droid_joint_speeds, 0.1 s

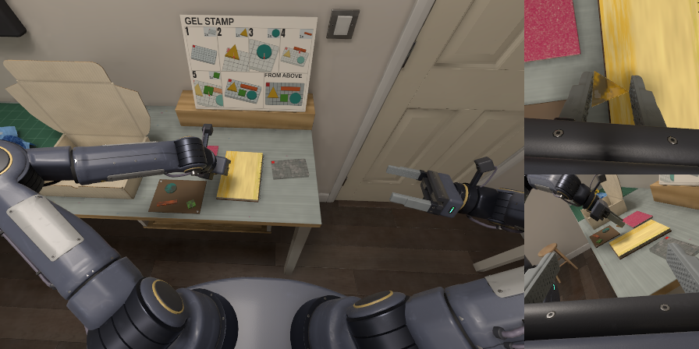R joints 66 26 20 105 47 90 58, 373 -298 210, 29 95 -7, 90 -30 -32, 110. L joints 44 51 65 118 79 -54 63, 502 165 69, 49 -10 -87, -20 -98 0, 37. Torso joints 478. Base. Camera 45 3 682, 58 3 -81, 5 -100 0

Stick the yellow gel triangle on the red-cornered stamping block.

[0.00, -0.05, 0.01, 0.00, 0.02, 0.02, 0.03, 0.00, -0.48, 0.19, -0.06, -0.15, -0.12, -0.61, 0.94, 0.68, -0.017, 0.000, 0.000, 0.00]
